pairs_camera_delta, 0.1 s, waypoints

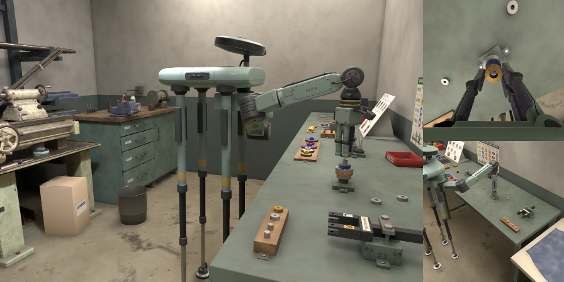R 462 31 1071, 0 98 20, -81 12 -57, 34. Base. Camera 1241, 0 -98 -20

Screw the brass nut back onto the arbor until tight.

position x=+0 y=+10 z=+2 grip=-9 | base forward=+0 left=+0 turn_left=+0.0
